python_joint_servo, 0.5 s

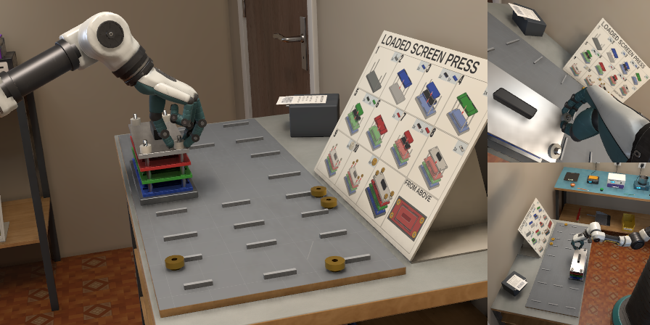R joints 37 2 73 -10 -75 19, 628 -285 980, 1 0 -100, 94 -34 1, 13, tips 15 32 124, 24 59 125, 6 60 125, -10 43 56, -22 42 51. Torso joints 442. Base. Camera 92 -1352 1327, 50 80 -32, 83 -55 -7
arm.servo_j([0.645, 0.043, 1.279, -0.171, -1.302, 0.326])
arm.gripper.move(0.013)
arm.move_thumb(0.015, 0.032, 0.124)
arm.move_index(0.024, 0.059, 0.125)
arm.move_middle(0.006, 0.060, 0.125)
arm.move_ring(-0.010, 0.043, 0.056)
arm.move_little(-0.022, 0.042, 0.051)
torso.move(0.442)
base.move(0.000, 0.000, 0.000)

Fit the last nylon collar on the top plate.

arm.gripper.move(0.044)
arm.move_thumb(0.015, 0.016, 0.124)
arm.move_index(0.024, 0.079, 0.124)
arm.move_middle(0.006, 0.074, 0.125)
arm.move_ring(-0.010, 0.041, 0.062)
arm.move_little(-0.022, 0.041, 0.054)
